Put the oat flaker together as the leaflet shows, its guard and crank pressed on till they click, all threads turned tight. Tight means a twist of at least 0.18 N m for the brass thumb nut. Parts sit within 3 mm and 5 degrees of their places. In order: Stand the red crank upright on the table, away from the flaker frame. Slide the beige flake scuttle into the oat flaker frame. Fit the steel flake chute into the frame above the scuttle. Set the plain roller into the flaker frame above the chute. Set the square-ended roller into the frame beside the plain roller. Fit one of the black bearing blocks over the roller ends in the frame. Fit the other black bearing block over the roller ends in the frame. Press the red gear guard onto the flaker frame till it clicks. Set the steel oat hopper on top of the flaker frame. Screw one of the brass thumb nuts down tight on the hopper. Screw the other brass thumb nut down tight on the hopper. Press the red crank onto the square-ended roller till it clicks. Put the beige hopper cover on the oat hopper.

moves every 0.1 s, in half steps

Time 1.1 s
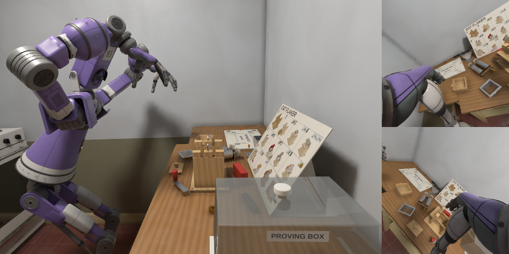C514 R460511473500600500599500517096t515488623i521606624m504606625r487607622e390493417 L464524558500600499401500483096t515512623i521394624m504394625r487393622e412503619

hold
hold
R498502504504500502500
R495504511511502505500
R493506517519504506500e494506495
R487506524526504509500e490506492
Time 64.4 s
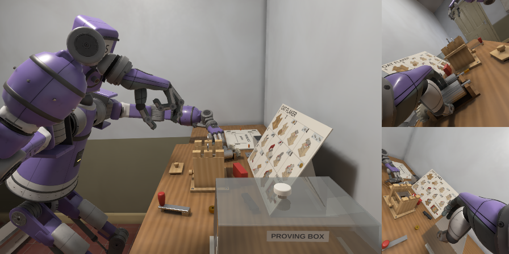C514 R481528387520598507592479533038t515520624i524573625m506573625r490541566e399536356 L529598520513589457475545586037t515480625i524428625m506428625r490460566e449558576

Lt500499500i501500500m501500500
Lt501486497i499505499m500505498r500500499
Lt502473492i498512497m500511496r500500497
Lt503464487i498517495m499516494
Lt503466488i498517495r500500497
Li498519495m499518494r500500497
L500492500t504466488
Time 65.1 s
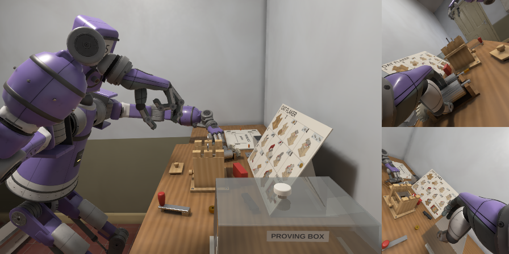C514 R481528387520598507592479533038t515520624i524573625m506573625r490541566e399536356 L529598520513589457475545586034t515477624i523429625m506429625r490460562e449558576

L500484500r500500497
L500472500
L500460500t503465487r500499497
L500454503e503476508
L500458503e500476507
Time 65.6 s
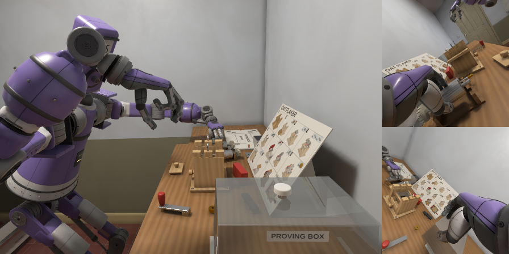C514 R481528387520598507592479533038t515520624i524573625m506573625r490541566e399536356 L529591520512589457475545586034t516478624i523429625m506429625r490459558e449555577

L498470501r500499499e499484506
L499486498e501494502
Le498500501
Lr500499499
hold
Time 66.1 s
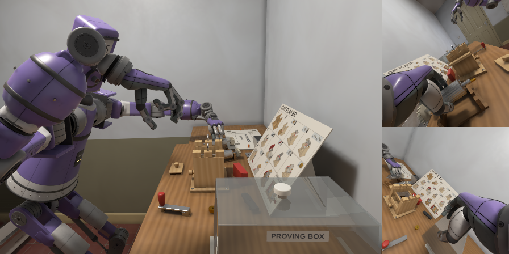C514 R481528387520598507592479533038t515520624i524573625m506573625r490541566e399536356 L529588520512589457475545586034t516478624i523429625m506429625r490458556e448553577

L500486493503496500500
L501464480507488503500
L502438462512476504500
L501420446519468506500e498432511
L501410428523460508500e511408495
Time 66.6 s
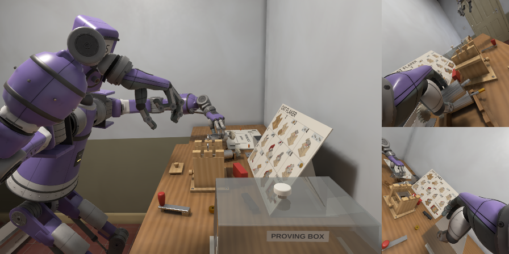C514 R481528387520598507592479533038t515520624i524573625m506573625r490541566e399536356 L529577513515593467461536585034t516478624i523429625m506429625r490457556e448545580

L504414414524454513500e524394471
L505424406524450517500
L509428401524450517500
L511440394521450517500
L510462388518452519500t502465487
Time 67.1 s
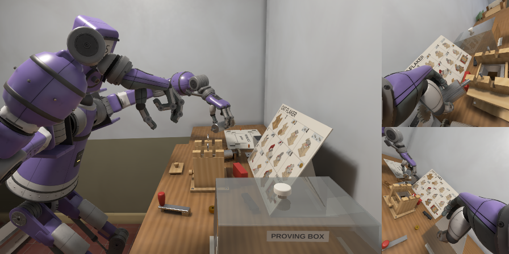C514 R481528387520598507592479533038t515520624i524573625m506573625r490541566e399536356 L531558489509599494425511565034t516478624i523429625m506429625r490457556e457519562

L497478387516452523500e531442359
L476484392517446527500e518448351
L460484401515442529500e504460356
L451486412512444531500e495478364
L457500435507456524500
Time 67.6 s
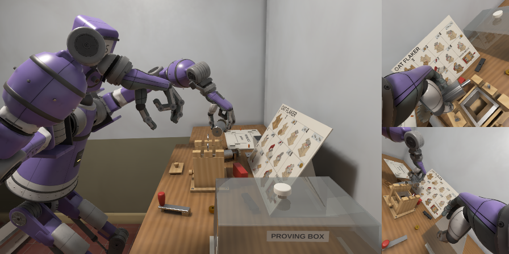C514 R481528386520598507592479533038t515520624i524573625m506573625r490541566e399536356 L523554463483598507404482522034t515478624i523429625m506429625r490457556e461508525

L471528462504472517500
L487546485503486508500
L497544495
L499530498
L500512500
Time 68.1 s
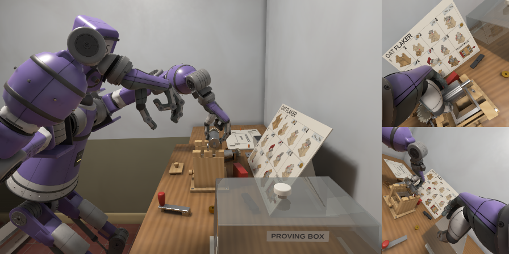C514 R481528387520598507592479533038t515520624i524573625m506573625r490541566e399536356 L519564457475597506404474508034t515477624i523429625m506429625r490457556e462511517

hold
hold
hold
L497502500498500501500
L497506500498498501500
L497508500
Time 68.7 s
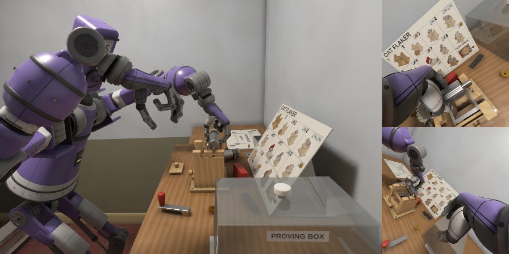C514 R481528387520598507592479533038t515520624i524573625m506573625r490541566e399536356 L518565457474597505404474508034t515477624i523429625m506429625r490457556e462512518

L500508500
L500508500
L499508498
L499508498
L500508500
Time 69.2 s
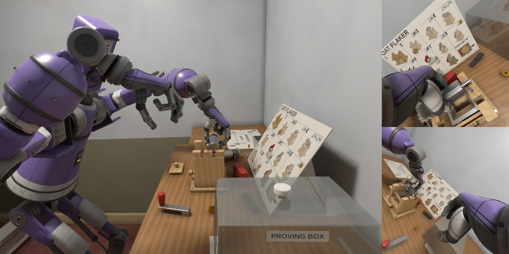C514 R481528387520598507592479533038t515520624i524573625m506573625r490541566e399536356 L518568457474596505404474508034t515477624i523429625m506429625r490457556e463513518

L500508500
L500506500
L500508500
L500508500e499498498
L500508503e500498500
